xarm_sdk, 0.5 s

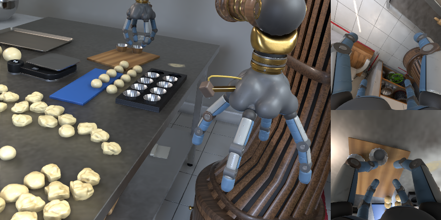R 517 -461 80, 0 0 -100, -21 98 0, 67, tips 0 -44 179, 44 0 179, 0 43 179, -44 0 179. L 533 676 166, 0 0 -100, 71 -71 0, 195, tips 0 110 179, 110 0 179, 0 -110 179, -110 0 179. Base. Camera 887 1231 543, -27 -86 -42, -96 26 9
right.set_servo_cartesian([517.0, -461.3, 80.0, 179.8, 0.1, -167.7])
right.set_gripper_position(293)
right.move_thumb(0.0, -43.5, 178.6)
right.move_index(43.6, -0.4, 179.3)
right.move_middle(0.3, 43.5, 179.0)
right.move_ring(-43.7, -0.4, 179.1)
left.set_servo_cartesian([532.6, 676.4, 166.0, -179.8, 0.1, 45.0])
left.set_gripper_position(850)
left.move_thumb(0.0, 109.7, 178.9)
left.move_index(109.8, 0.0, 178.8)
left.move_middle(0.0, -109.8, 178.8)
left.move_ring(-109.8, 0.0, 178.8)
base.move(0.0, 0.0, 0.0)

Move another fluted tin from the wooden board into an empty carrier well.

right.set_servo_cartesian([515.2, -510.6, 78.2, 180.1, 0.1, -167.7])
right.move_thumb(0.0, -42.8, 178.6)
right.move_index(43.7, -0.4, 179.2)
right.move_middle(0.3, 43.6, 178.9)
right.move_ring(-43.1, -0.4, 179.0)
left.set_servo_cartesian([532.6, 676.0, 166.2, -179.8, 0.1, 45.0])
base.move(0.1, 0.0, 0.0)
